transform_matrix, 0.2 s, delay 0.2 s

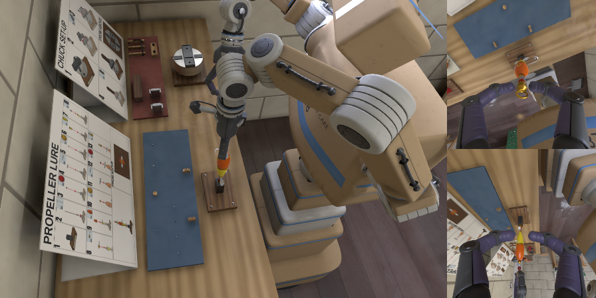R 317 -131 216, 11 49 -87, -97 24 1, 20, tips 0 -18 130, 0 19 131. L 363 55 256, -1 0 -100, -37 -93 0, 22, tips 0 19 130, 0 -19 131. Base. Camera 507 486 944, -17 -52 -84, -98 20 8
right matrix: -0.209 -0.971 0.111 0.317 -0.840 0.237 0.488 -0.131 -0.500 0.008 -0.866 0.216; gripper: 0.020; thumb: 0.000 -0.018 0.130; index: 0.000 0.019 0.131
left matrix: 0.928 -0.373 -0.008 0.363 -0.373 -0.928 -0.001 0.055 -0.007 0.004 -1.000 0.256; gripper: 0.022; thumb: 0.000 0.019 0.130; index: 0.000 -0.019 0.131
base: 0.000 0.000 0.000

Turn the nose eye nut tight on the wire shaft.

right matrix: -0.209 -0.971 0.111 0.317 -0.840 0.237 0.488 -0.131 -0.500 0.009 -0.866 0.216
left matrix: 0.875 0.484 -0.010 0.363 0.484 -0.875 -0.003 0.054 -0.010 -0.002 -1.000 0.257; index: 0.000 -0.019 0.130
